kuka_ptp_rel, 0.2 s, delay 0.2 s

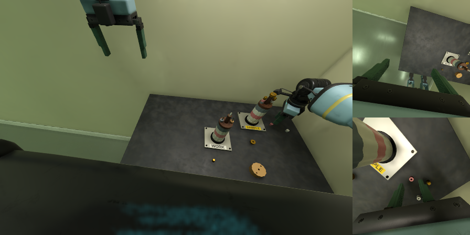R joints 90 46 -85 51 -94 80 -55, 575 -475 54, -1 0 -100, 86 -50 -1, 38. L joints 142 36 -107 86 119 -98 48, 484 218 395, 0 0 -100, 0 -100 0, 110. Torso joints 489. Base. Camera 126 10 555, 61 8 -79, 13 -99 0

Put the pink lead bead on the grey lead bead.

R: PTP_REL {A1 -1.37, A2 -0.38, A3 -0.15, A4 -0.49, A5 -0.45, A6 -1.94, A7 0.04}
L: PTP_REL {A1 0.02, A2 0.01, A3 0.01, A4 0.05, A5 0.01, A6 0.00, A7 0.04}
